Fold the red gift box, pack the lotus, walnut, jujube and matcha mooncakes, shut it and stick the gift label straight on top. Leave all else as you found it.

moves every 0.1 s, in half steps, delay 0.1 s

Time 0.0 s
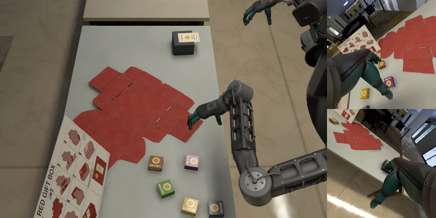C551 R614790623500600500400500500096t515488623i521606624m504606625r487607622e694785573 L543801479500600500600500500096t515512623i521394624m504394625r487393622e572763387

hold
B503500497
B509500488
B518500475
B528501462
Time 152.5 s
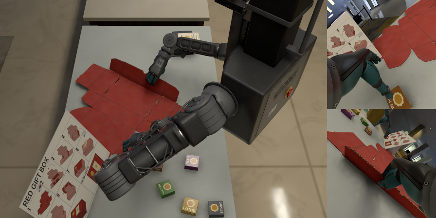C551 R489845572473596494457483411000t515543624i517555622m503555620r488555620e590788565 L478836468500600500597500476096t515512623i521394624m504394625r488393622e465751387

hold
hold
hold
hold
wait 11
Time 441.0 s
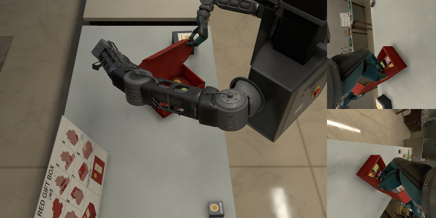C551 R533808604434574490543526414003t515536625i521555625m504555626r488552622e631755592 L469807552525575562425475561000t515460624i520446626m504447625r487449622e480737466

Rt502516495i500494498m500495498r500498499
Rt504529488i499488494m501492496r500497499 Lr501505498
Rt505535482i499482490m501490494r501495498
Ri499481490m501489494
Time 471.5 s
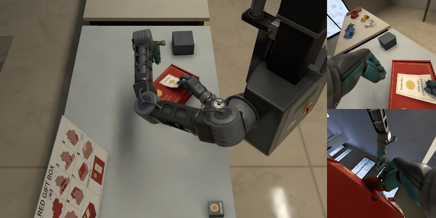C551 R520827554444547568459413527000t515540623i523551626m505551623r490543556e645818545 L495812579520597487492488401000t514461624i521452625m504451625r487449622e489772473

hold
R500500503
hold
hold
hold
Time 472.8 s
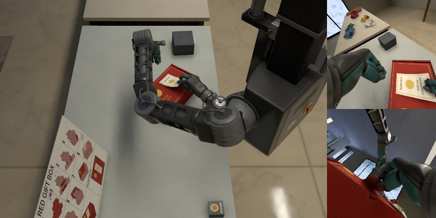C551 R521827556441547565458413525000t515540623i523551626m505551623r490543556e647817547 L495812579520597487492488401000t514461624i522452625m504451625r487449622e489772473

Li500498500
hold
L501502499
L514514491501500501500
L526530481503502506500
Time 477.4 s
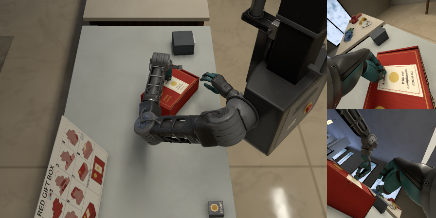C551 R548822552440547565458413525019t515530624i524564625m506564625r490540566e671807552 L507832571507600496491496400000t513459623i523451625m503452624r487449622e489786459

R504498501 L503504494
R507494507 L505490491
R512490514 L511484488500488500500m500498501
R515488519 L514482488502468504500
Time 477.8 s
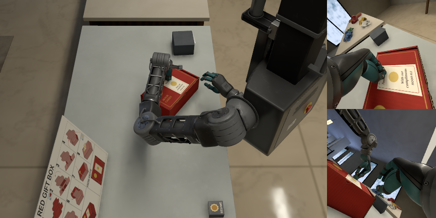C551 R549822552440547565458413525019t515530624i524564625m506564625r490540566e671807553 L508831570507600495492496400000t513459623i522452625m503450625r487449622e489786459

R516486523 L515490490500448506500
R515486522 L519496491500432508500m500501500
R513486521 L524500489502422510500e525522518
R513488518 L525500488505416510500
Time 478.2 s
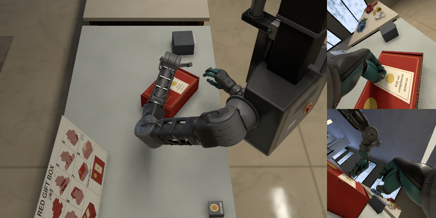C551 R552819556440547565458413525019t515530624i524564625m506564625r490540566e675803556 L510828568505600497519496402000t513459623i522452625m503450625r487449622e490789457

R509492514 L521502487506422508500m501501499
L519506488505436510500
L512510492503458508500
L506514497
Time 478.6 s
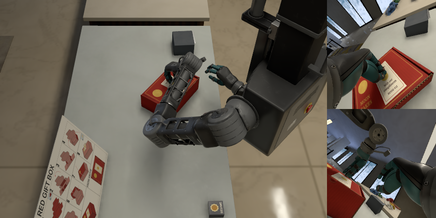C551 R554817560440547565458413525019t515530624i524564625m506564625r490540566e677800558 L515829565499600502573503431000t513459623i522452625m504450625r487449622e498794462

L500516500499496501500
L496512502
L494506503
L493504504
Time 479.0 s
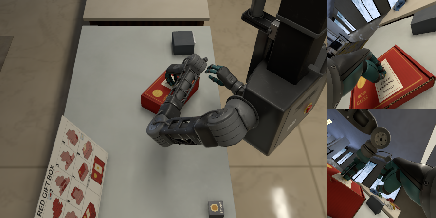C551 R554817559440547565458413525019t515530624i524564625m506564625r490540566e677800558 L516831565496600503578505438000t513459623i522452625m504450625r487449622e500796464

R500500500 L493502504
Lt502492497i499501499m500502499
Lt503479491i498508495m500506497
Lt505472487i498513493m501508496
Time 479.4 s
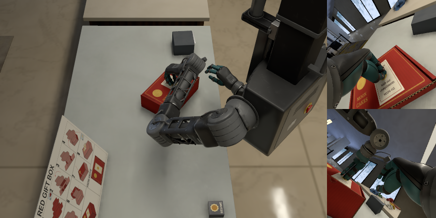C551 R554817559440547565458413525019t515530624i524564625m506564625r490540566e677800558 L514832565496600503578504437000t513459623i522453625m504451625r487449622e500795464

Lt505477490i498511494m501506497
Lt506476488i499514493m501508496
Lt506473486i500517492m500509495
R500500503 Lt506473485i498517491m501510495
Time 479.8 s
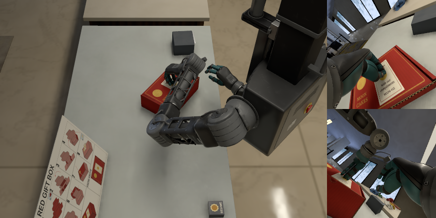C551 R554817559440547565458413525019t515530624i524564625m506564625r490540566e677800558 L514832566496600503578504437000t512454621i521451625m504450625r487449622e500795464

Lt507472486i499518491
R499500501
Lt505476487i499515492m499509495
R500500500 Lt504485491i499511495m498507496
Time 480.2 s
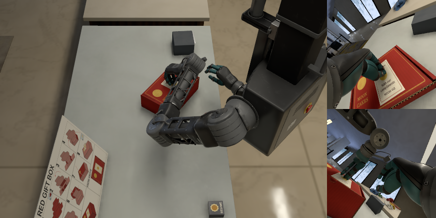C551 R554817560440547565458413525019t515530624i524564625m506564625r490540566e677800558 L514831565496600502578505438000t513453622i521451625m507449626r487449622e500795464

Lt503493496i501506498m498504498
L499506499t502502500i501501501m498501500
L499508499t501504501i500498501m499500501
L497510500t501503500
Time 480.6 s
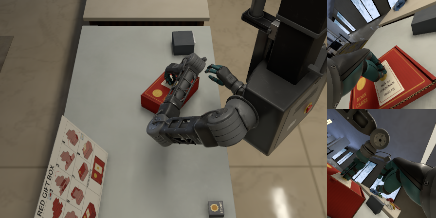C551 R554817560440547565458413525019t515530624i524564625m506564625r490540566e677800558 L514832566496600503578505437000t513454621i523451625m504449625r487449622e500795464

L497512497
hold
L500512497t501500500
Lt501500500
hold
Lt501501500m499496502r500499500
Lt500512503i502487503m499487504r499488502
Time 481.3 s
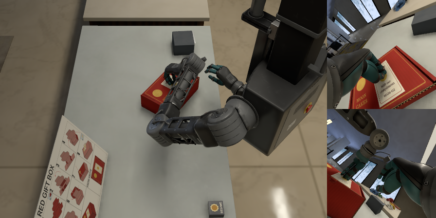C551 R554817560440547565458413525019t515530624i524564625m506564625r490540566e676800558 L514832566496600503578505437000t513458622i523451625m503451625r487449622e500795464

Lt501530503i503465504m497464505r499472503
Lt500542502i501450501m499452504r499461501
Lt501542499i500458499m500456501r501465498
Lt501524498i498471495m500466498
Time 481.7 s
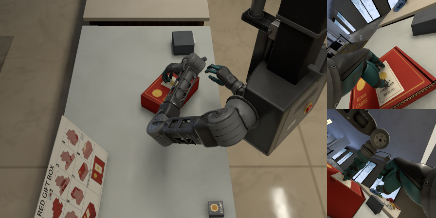C551 R554817560440547565458413525019t515530624i524564625m506564625r490540566e677800558 L514831566496600503578505437058t513492625i524415629m502424627r486415625e500795464

Lt501509499i498484496m502474497r501491498
Lt501500500i499494498m502480496
Li499501500m502494498
Lt500493502i499502501m500502501
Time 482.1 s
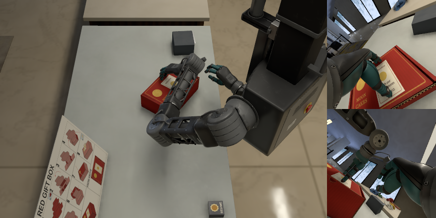C551 R554817560440547565458413525019t515530624i524564625m506564625r490540566e676800558 L514832566496600503578505438096t515509623i522397625m504391624r487401622e500795464

Lt500487502i499505501m499508502
Lt500480503i499508502m499510502
Lt501476502i499510502m500511501
L498510496500498500500t501483502i500505501m500507501
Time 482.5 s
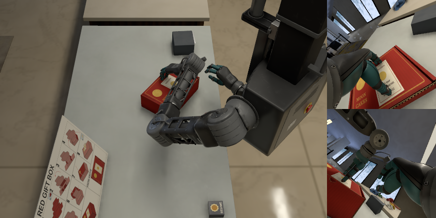C551 R554817560440547565458413525019t515530624i524564625m506564625r490540566e677800558 L514832566497600502578504437092t514505624i521402626m504396625r487401622e500795464

Lt501489501i500502500
Lt501495501i500499500
Lt501499500i500498499m500500501
L498512496t501500500i500497499m500499500
Lt501501500i500496499
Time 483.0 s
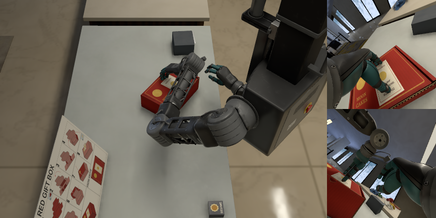C551 R554817560440547565458413525019t515530624i524564625m506564625r490540566e677800558 L514832566498600502578503438081t514499625i521405627m504402626r487401622e500795464

Lt501502500
L501512496t500505500i500497500m500498500
hold
Lt500504499
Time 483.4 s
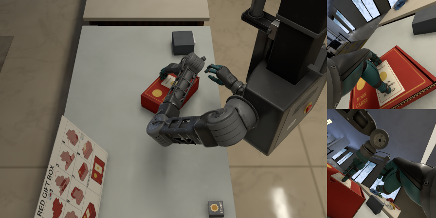C551 R554817560440547565458413525019t515530624i524564625m506564625r490540566e676800558 L514832566498600502578503438085t515501626i521400626m504402625r487401622e500795464

Lt500497500i500503500m499500500
Lt500490501i500506501m500502500
Lt501482501i500509501m500505500
L501512496t501486501i500505501m500504500
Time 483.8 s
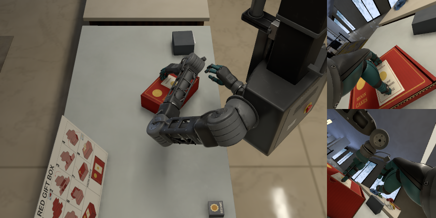C551 R554817560440547565458413525019t515530624i524564625m506564625r490540566e677800558 L514832566497600503578504438086t515503625i521403626m504401625r487401622e500795464

L501512496t501498500i500498499m500500501
L500512497499500501500t501498499i500495499m500498500r500504500
Lm500497500
Lt501502500m500498500r500499500
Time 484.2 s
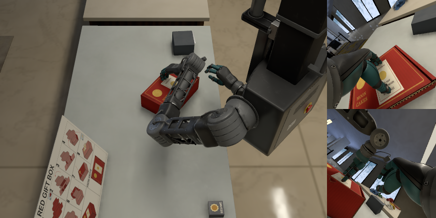C551 R554817560440547565458413525019t515530624i524564625m506564625r490540566e677800558 L515832566498600502578503438082t514500625i521404626m504403625r487402622e501795464

L500512497500500500500t501503501i500501500
Li500501500
hold
L503512494t500502499
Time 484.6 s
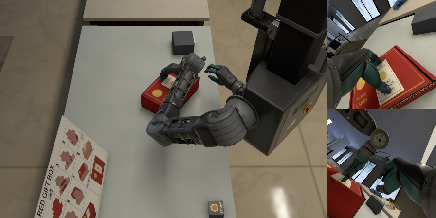C551 R554817560440547565458413525019t515530624i524564625m506564625r490540566e676800558 L514832566498600502578503438084t515502625i521402626m504403625r487401622e501795464

Li500499500
hold
L504512496
Lt500503500
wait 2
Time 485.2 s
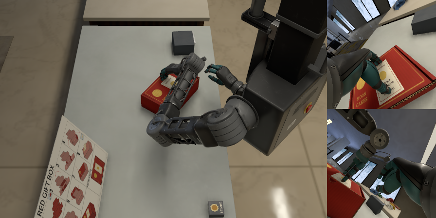C551 R554817560440547565458413525019t515530624i524564625m506564625r490540566e677800558 L514832566498600502578503438085t515502625i521401626m504402625r487401622e501796464

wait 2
L503510494502500504500
L503508494504500507500e496498496
Lt501500500i500501500
L500510497t500502499i500500499m500499500
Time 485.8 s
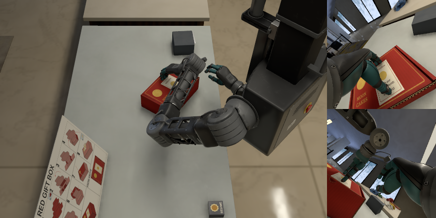C551 R554817560440547565458413525019t515530624i524564625m506564625r490540566e677800558 L514832566496600504578506438087t515504625i521401626m504402625r487401622e500795464

L497510500
L496510502t500502499
L496508502i500499500
L496508502
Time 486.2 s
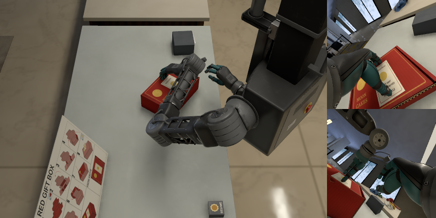C551 R554817560440547565458413525019t515530624i524564625m506564625r490540566e677800558 L514832566495600504578506438090t515506624i521402625m504401625r487401622e500795464

L497506500t500498501
Lt500496501
L499506499
Lt500494501
R501498501t500493500i500506500m500507500 L499502499t500494502
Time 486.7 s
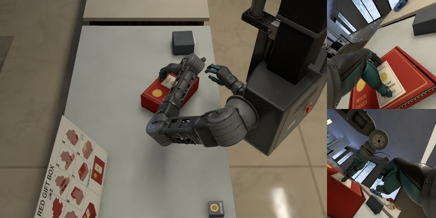C551 R554817560440547565458413525019t515530624i524564625m506564625r490540566e677800558 L513832566495600504578506438094t515509623i521401625m504401625r487401622e500795464

R509490508t500481500i500518500m500519500 L499478499t500493502
R518480516t500480500i500520500m500520500 L497448497t500493502
R524472525i500514500 L491430495t500498500
R525468529 L483428486t500502499
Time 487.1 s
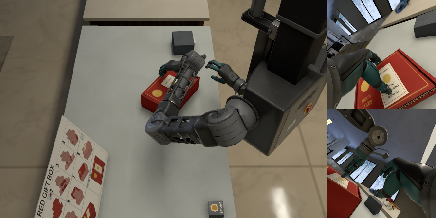C551 R556814562440547565458413525055t515512624i524582625m506583625r490540566e678798560 L513825566495600504578507438087t515503625i521401625m504401625r487401622e499794465

R528466529 L472430477e470474488
R528466529 L464434472
R525470526501500501500 L462440470
R521476522 L468450473
